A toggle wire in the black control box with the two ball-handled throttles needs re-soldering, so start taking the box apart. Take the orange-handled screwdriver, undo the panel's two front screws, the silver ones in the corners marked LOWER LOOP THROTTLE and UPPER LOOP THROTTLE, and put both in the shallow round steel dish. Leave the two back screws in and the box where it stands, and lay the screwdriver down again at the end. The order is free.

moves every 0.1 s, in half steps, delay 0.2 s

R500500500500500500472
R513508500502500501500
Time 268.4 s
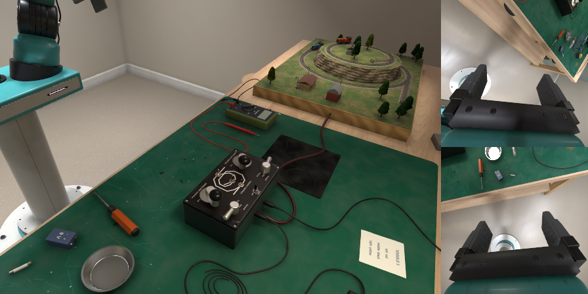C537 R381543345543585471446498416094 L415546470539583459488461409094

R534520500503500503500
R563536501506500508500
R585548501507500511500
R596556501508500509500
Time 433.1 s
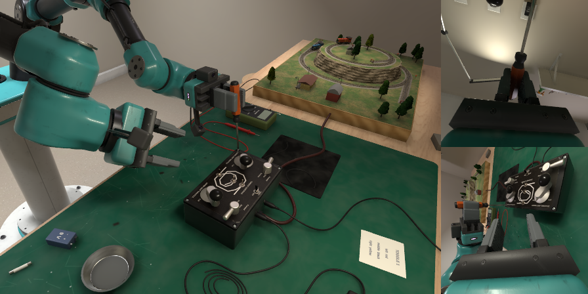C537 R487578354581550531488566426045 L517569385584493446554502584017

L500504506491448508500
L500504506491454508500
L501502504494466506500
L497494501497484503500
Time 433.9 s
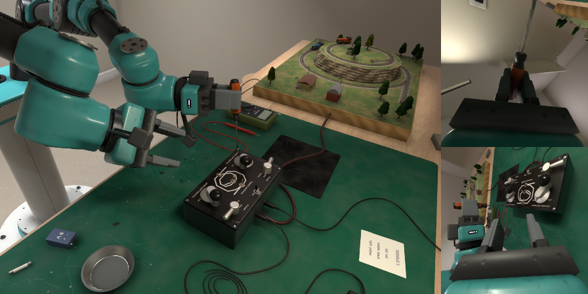C537 R487578354581550531488566426045 L517568387599497486514511598017

L497500491509552492500
L496500492509552492500
L497500495508548494500
L495498494508544494500
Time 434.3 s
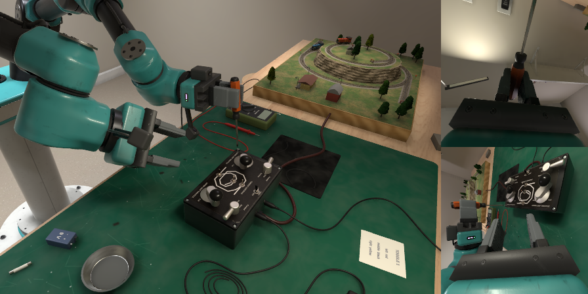C537 R487578354581550531488566426045 L516568386589494455545505589017

L497500495506542494500
L495500494506542494500
L495500496506540494500
L495498496506540494500
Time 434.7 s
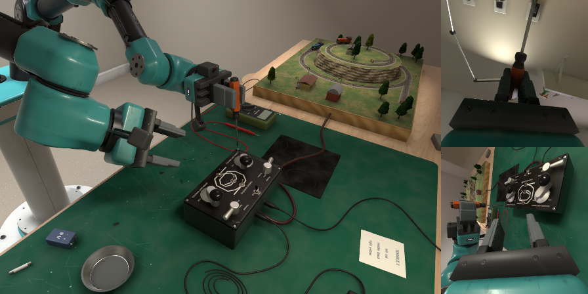C537 R487578354581550531488566426045 L516568384569494428572498569017

L497500497504542493500
L494500498504544493500
L494500498504542493500
L494500498506542494500
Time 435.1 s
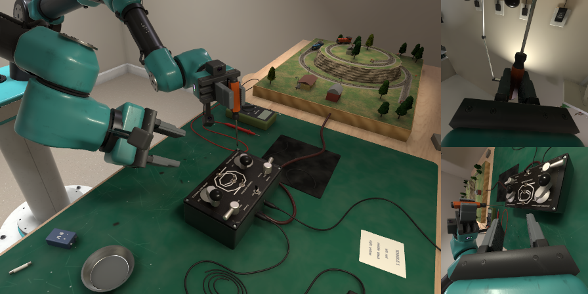C537 R487578354581550531488566426045 L515568383544496410589492544017

L494502498506542494500
L496500501504540493500
L496502501502532494500
L496502501501522496500
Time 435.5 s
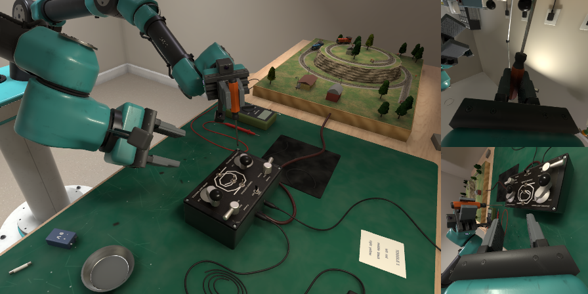C537 R487578354581550531488566426045 L513568383514500401598487514017

L497506501501512498500
L499512502
L500510500
hold
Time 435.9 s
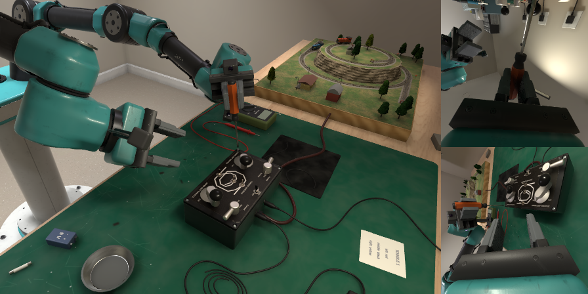C537 R487578354581550531488566426045 L513569383500501400599485500017

hold
L501500498
L500492500
L500492500
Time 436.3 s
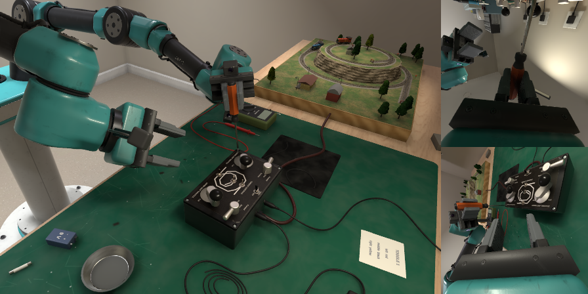C537 R487578354581550531488566426045 L513569383500501400599484500017

L501498498
L501508498
L501512498
hold
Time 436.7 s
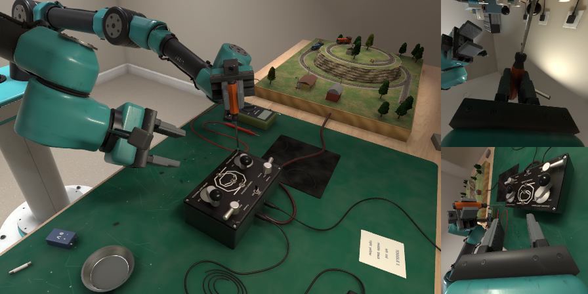C537 R487578354581550531488566426045 L513569383500501400599484500017

hold
L500498500
L499490502498502499500
L499486502
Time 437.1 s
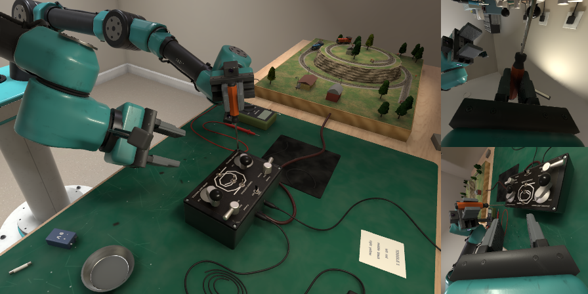C537 R487578354581550531488566426045 L513569383500501400599484500017

L501488503
L497484503
L494482505
hold
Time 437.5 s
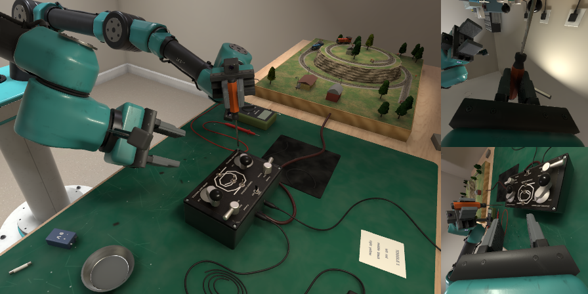C537 R487578354581550531488566426045 L513567383499500400599484499017

hold
L500500500
hold
L500500500
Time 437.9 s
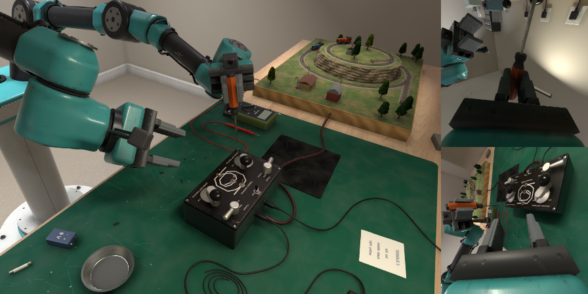C537 R487578354581550531488566426045 L512565384500500400599484500017

L503512497
L506524495
L503530497
L503522499
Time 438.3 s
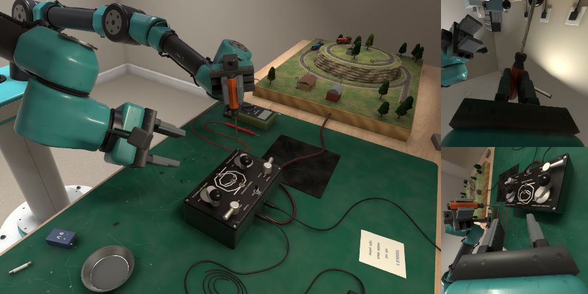C537 R487578354581550531488566426045 L513568383499500400599484499017

L503512499
hold
hold
hold
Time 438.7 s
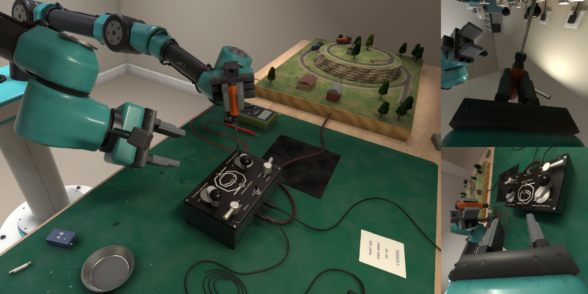C537 R487578354581550531488566426045 L513569383499500400599484499017

hold
L503508499500494500500
L503508497497486501500
L505508497497476503500
L505508497494466505500
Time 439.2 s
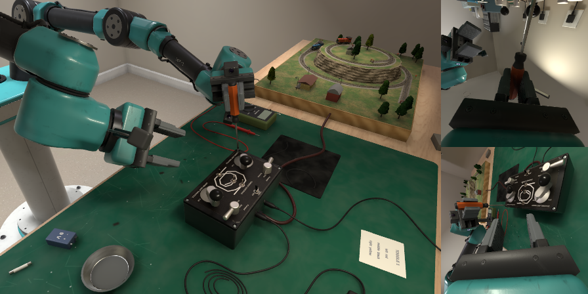C537 R487578354581550531488566426045 L513569383504499400599485505017

L506508500494462505500
L506508500496460505500
L508508500494458506500
L508508502494456506500
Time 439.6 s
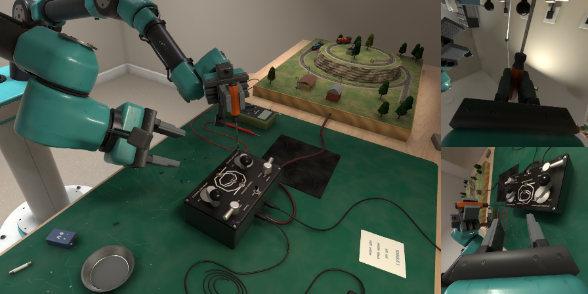C537 R487578354581550531488566426045 L514569383531495405594489531017

L508508502494456506500
L508508502493458508500
L507508504493456508500
L505508504494456506500
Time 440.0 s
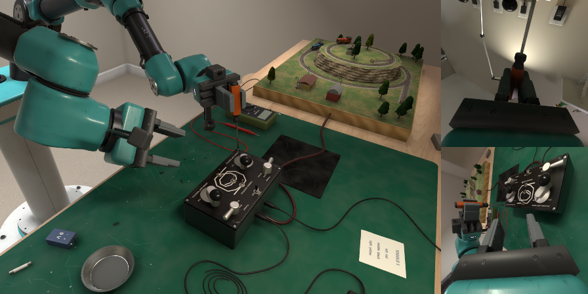C537 R487578354581550531488566426045 L516569384559492419581495559017

L505508504494456506500
L505508506493454508500
L505508506493452508500
L505508506493448508500
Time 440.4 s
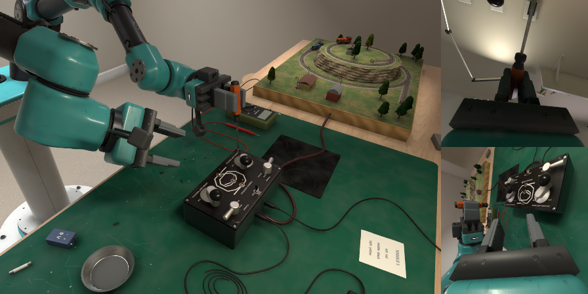C537 R487578354581550531488566426045 L517570385585492447553503585017

L504508508491446510500
L502510507491450510500
L502510507493456508500
L501510504496470505500
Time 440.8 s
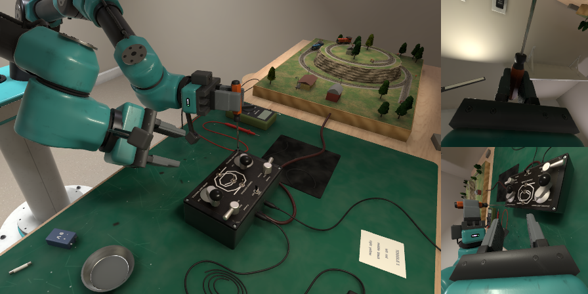C537 R487578354581550531488566426045 L517570387598495479521510597017

L499508502497486503500
hold
hold
hold
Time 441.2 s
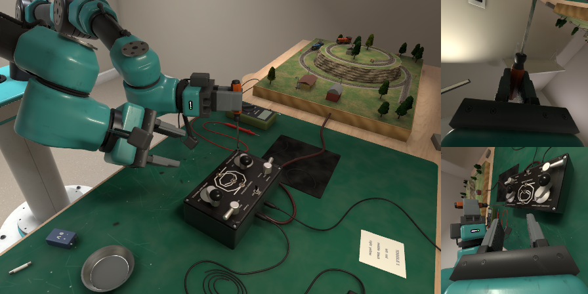C537 R487578354581550531488566426045 L517570388600497492508513599017

hold
hold
L500498500
L502490501
L500484500
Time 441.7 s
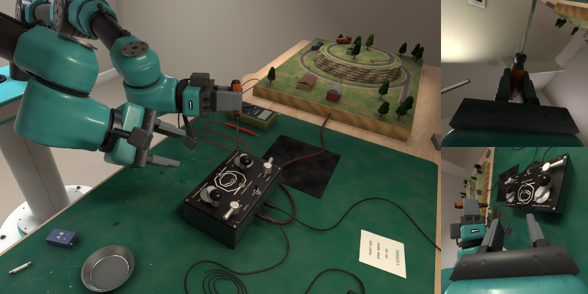C537 R487578354581550531488566426045 L518570387600497492508513599017

L499486502
L497488503
L497488503501502498500
L496492499503514497500
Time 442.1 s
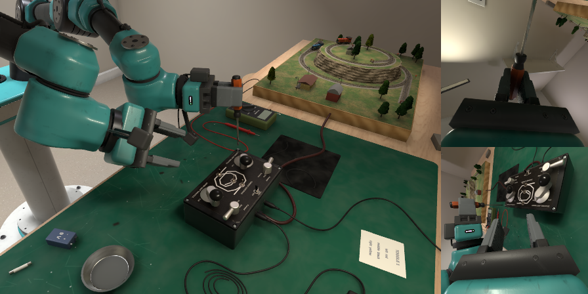C537 R487578354581550531488566426045 L517567388600497493508513599017

L499494496506530495500
L500496494508544494500
L497498491508550494500
L496500492508552494500
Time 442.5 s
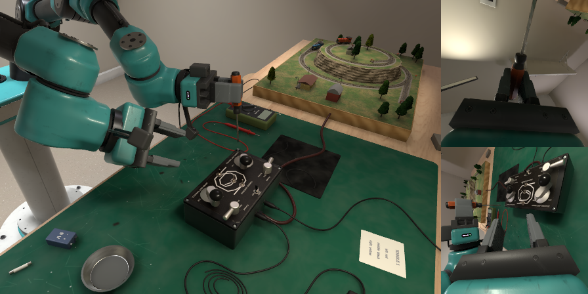C537 R487578354581550531488566426045 L517565387596494472528509596017

L495502494509550492500
L495502494508544494500
L495500494506542494500
L495498494506542494500
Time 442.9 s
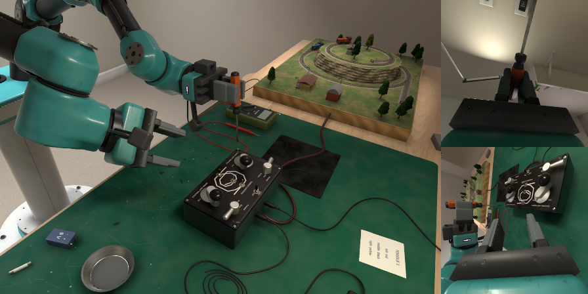C537 R487578354581550531488566426045 L516565385579493439561501579017

L495498494506542494500
L495500496506542494500
L495502496506540494500
L493500496504540493500
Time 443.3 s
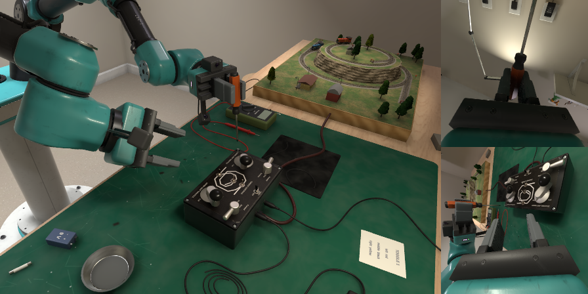C537 R487578354581550531488566426045 L515565384553495415585494553017

L494500498504542493500
L494498498505544491500
L494500498505544491500
L492502498506542494500
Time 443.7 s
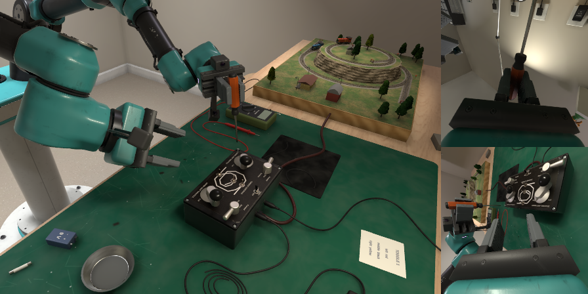C537 R487578354581550531488566426045 L514565383527497404595488528017

L494500500504536495500
L497502503503524497500
L497502503501514498500
hold
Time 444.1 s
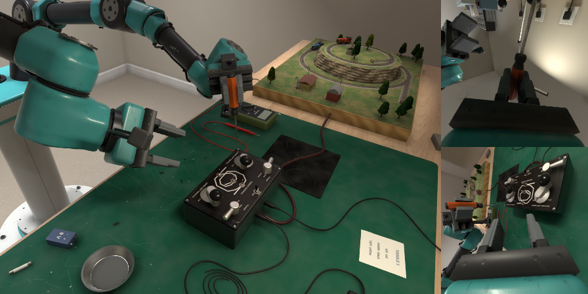C537 R487578354581550531488566426045 L512566383502501400599485502017

hold
hold
L501502498
L503512497
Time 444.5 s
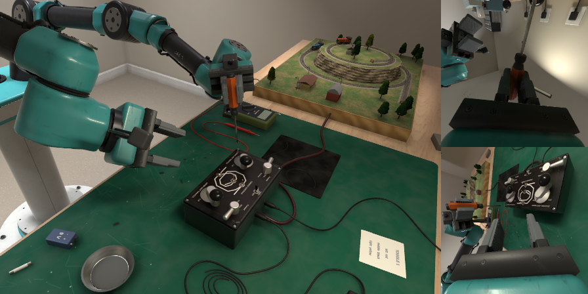C537 R487578354581550531488566426045 L512565383500500400599484500017

L506522495
L505522497
L503520499
L500512500
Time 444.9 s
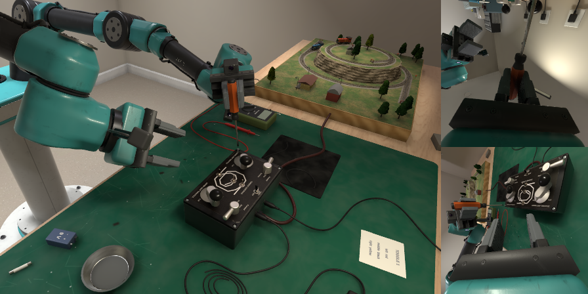C537 R487578354581550531488566426045 L513570383500500400599484500017

hold
hold
L503506499498496499500
L504506501496490501500
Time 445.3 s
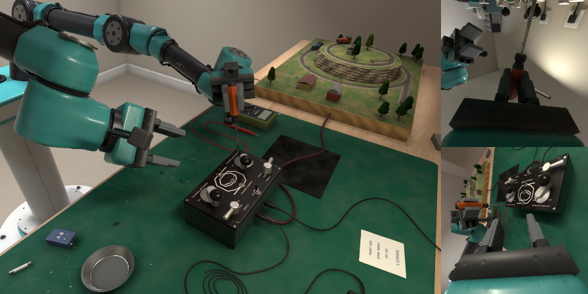C537 R487578354581550531488566426045 L513570383500500400599484500017

L506506502495480503500
L506506500497472503500
L506506500496464505500
L506506500494460506500
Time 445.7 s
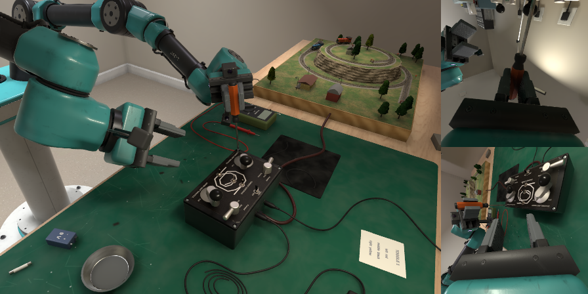C537 R487578354581550531488566426045 L514569383516496401598487517017

L506506500494458506500
L506506500494458506500
L506506502494460506500
L506506502494460506500
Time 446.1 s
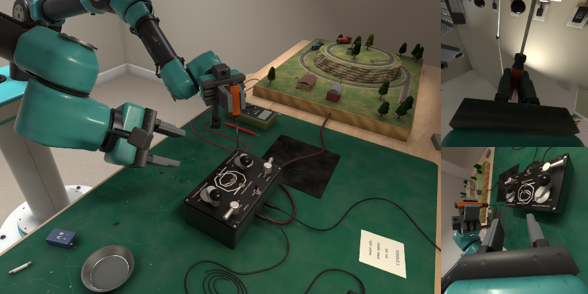C537 R487578354581550531488566426045 L515570384542493409590491542017

L506508502496460507500
L505508504496462507500
L505508504494460506500
L505508504494458506500
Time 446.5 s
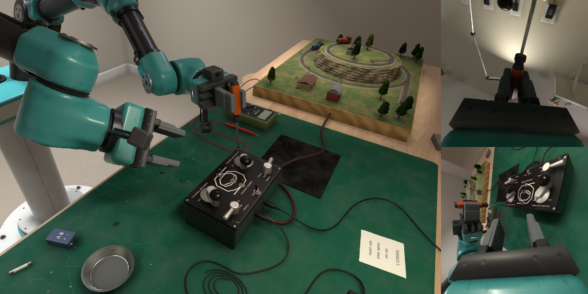C537 R487578354581550531488566426045 L516570384566491425575497566017

L505508504494456506500
L506508506491454508500
L506508506491448508500
L506508508491442510500
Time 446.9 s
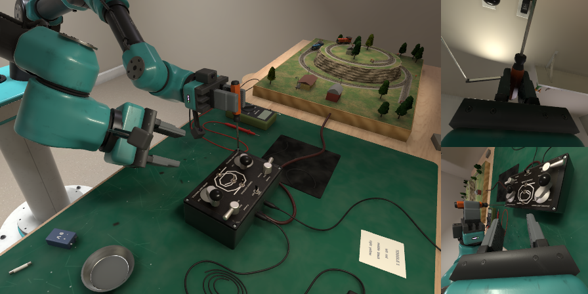C537 R487578354581550531488566426045 L517570386587491451550504587017

L504508508491446508500
L502508507494458506500
L501504504494472505500
L499494504497486503500
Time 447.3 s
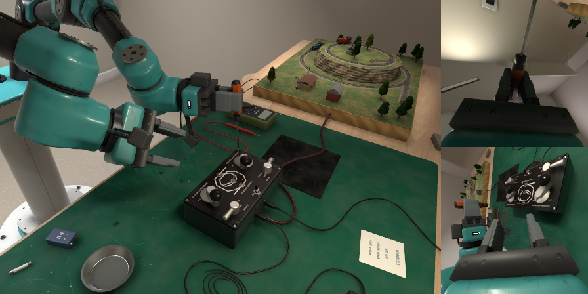C537 R487578354581550531488566426045 L518570387599495489511512599017

L497484501500500500500
L499484497503518497500
L500494494506534495500
L500498494508546494500
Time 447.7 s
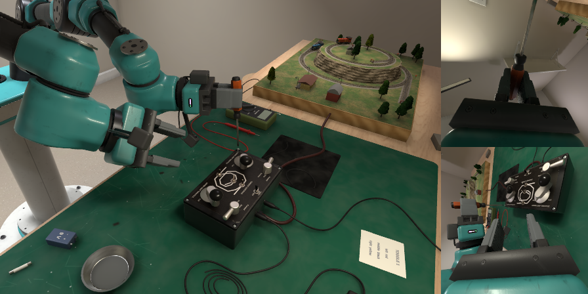C537 R487578354581550531488566426045 L517568387598494483518511598017

L496498492509552492500
L496500492509552492500
L496502492508548494500
L495500494508546494500
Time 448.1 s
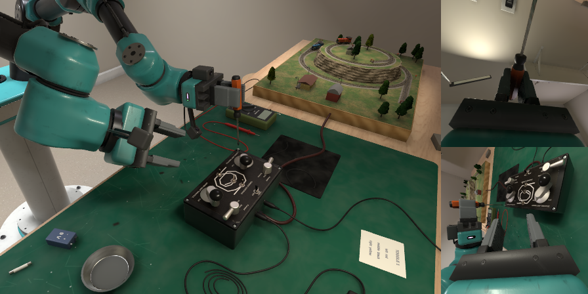C537 R487578354581550531488566426045 L517567386587492451549504587017

L495500494507544492500
L495498494507544492500
L495500496506542494500
L495500496506542494500
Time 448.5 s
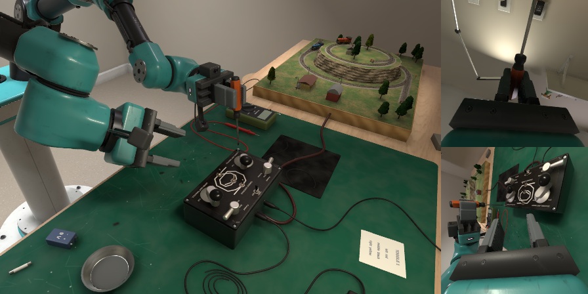C537 R487578354581550531488566426045 L516567384565492425575497566017

L495500496506542494500
L494500498504542493500
L494500498504542493500
L494504498504542493500
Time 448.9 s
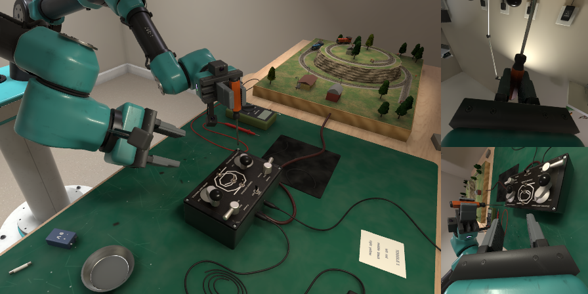C537 R487578354581550531488566426045 L515567383539494408592491539017

L494502498504540493500
L494504500504538493500
L496504501504530495500
L497506501503522497500
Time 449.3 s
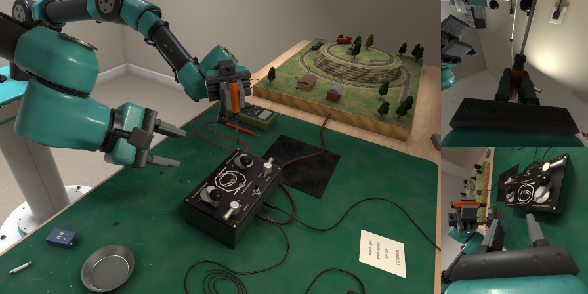C537 R487578354581550531488566426045 L513568383510498401598486510017

L497508501
L499516502
L500512500
hold
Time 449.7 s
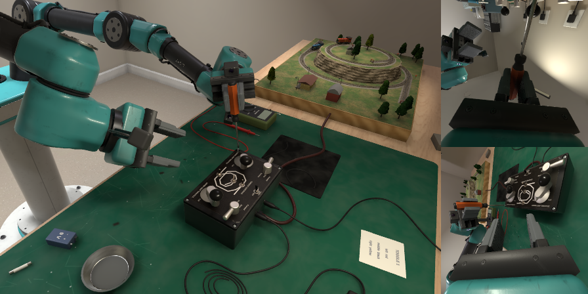C537 R487578354581550531488566426045 L513569383500499400599484500017

hold
L501504498
L501498498
L501496498
L499498497
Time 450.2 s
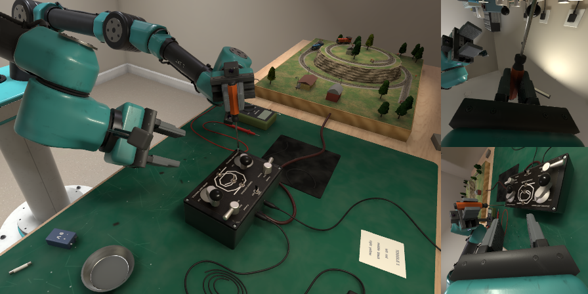C537 R487578354581550531488566426045 L513569383500499400599484500017

L499506497
L500512500
L500512500
hold
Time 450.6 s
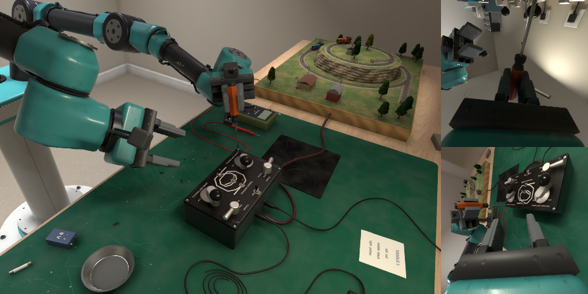C537 R487578354581550531488566426045 L513570383500498400599484500017

hold
L504508501497496501500
L504508501495490503500
L504508499497482503500
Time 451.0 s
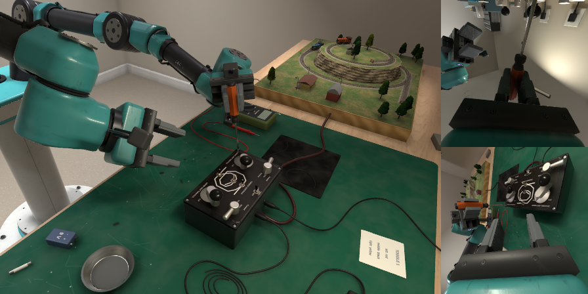C537 R487578354581550531488566426045 L513570383502497400599485503017

L504508499497472503500
L506508500494466505500
L506508500494460506500
L506508500496458507500
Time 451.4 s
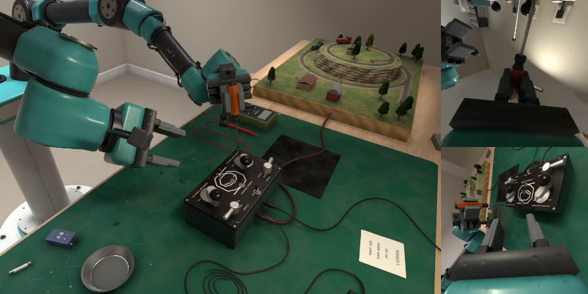C537 R487578354581550531488566426045 L514570383523493403596488524017

L506508500496460507500
L508508502494460506500
L508508502494460506500
L508508502493460508500
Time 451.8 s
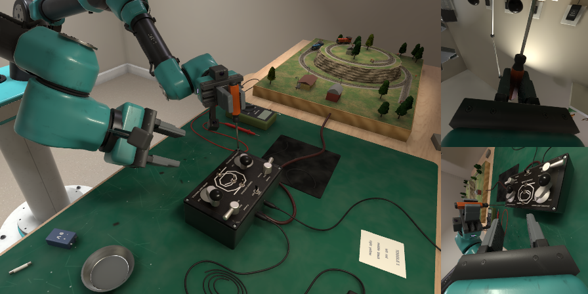C537 R487578354581550531488566426045 L515570384548491413587492548017

L506508502494460506500
L506508502494460506500
L505508504493460508500
L505508504493456508500
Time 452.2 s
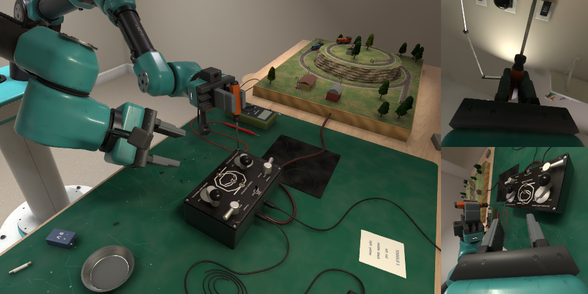C537 R487578354581550531488566426045 L516570385571489431569499572017

L505508506493452508500
L505508506491448508500
L506510508491442510500
L504510508491446510500
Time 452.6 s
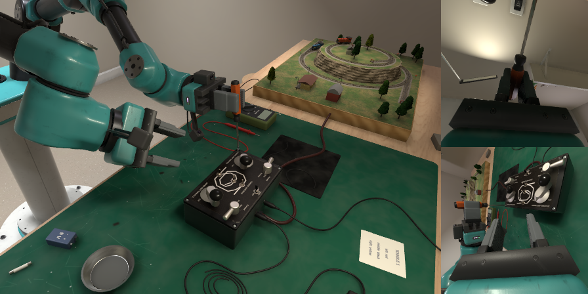C537 R487578354581550531488566426045 L517570386591490460541506591017

L503510505492458506500
L501506504494472505500
L499494502497486503500
L499486502
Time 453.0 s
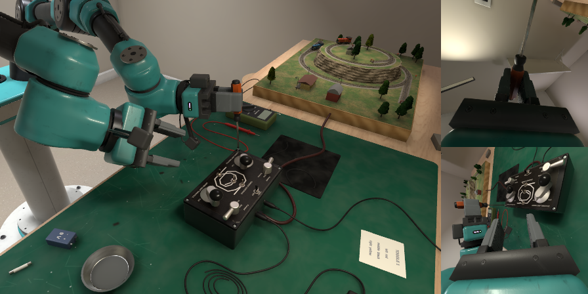C537 R487578354581550531488566426045 L517570387599494491510512599017

L499484502500498500500
L499490502
L497490503
L497490503501506498500
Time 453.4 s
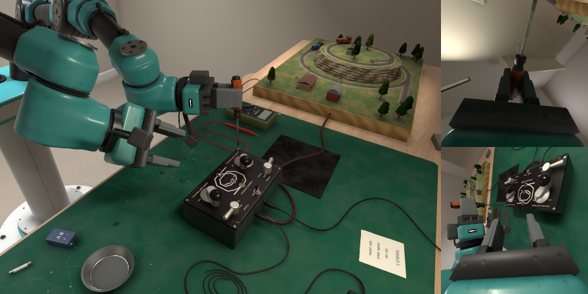C537 R487578354581550531488566426045 L517568388600495493508513599017

L499492497503520497500
L500496494508534496500
L498496493508546494500
L496498492509554492500
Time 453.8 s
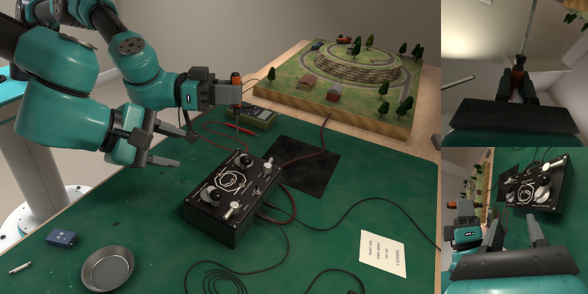C537 R487578354581550531488566426045 L517566387598493479522510597017

L496500492509554492500
L496502492508550494500
L495502494508548494500
L495500496507546492500
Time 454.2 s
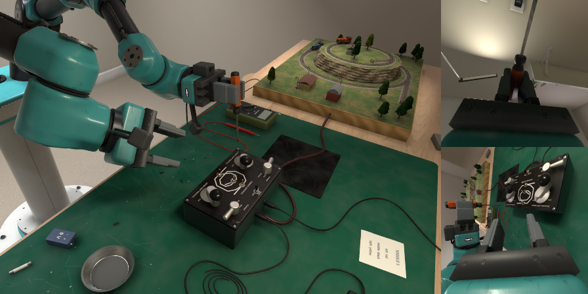C537 R487578354581550531488566426045 L516566385581490443558502582017

L495500494507544492500
L495500494506542494500
L495498496506542494500
L494498498506544494500
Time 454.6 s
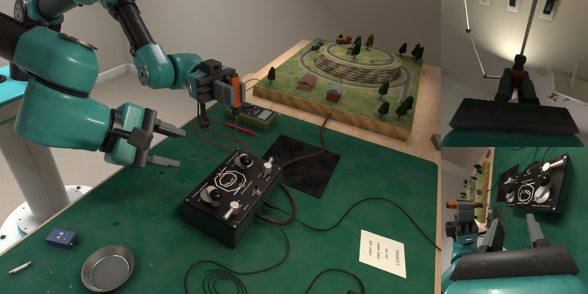C537 R487578354581550531488566426045 L515566384558491419581495558017

L494500498506544494500
L494500498504544493500
L494500498504544493500
L494500500504544493500
